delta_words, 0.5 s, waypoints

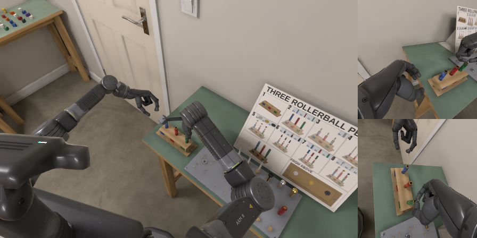R -3 791 526, 2 98 -19, -10 19 98, 0, tips 17 35 106, 19 53 108, 7 44 70, -10 40 63, -21 40 57. L -163 809 672, 43 74 -51, -76 -1 -65, 30, tips 15 -25 124, 23 -69 125, 6 -69 125, -10 -40 66, -21 -39 60. Base. Camera 868, -4 79 61, 100 5 0

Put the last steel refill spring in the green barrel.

R left 1 down 1 near 1 tipaway 16 tipleft 2 open 1t500501499i500499499m500500500r500500501l501500500 L left 1 tipaway 0 open 1t500500500i500500500m500500500r500500500l499500500 B500500500
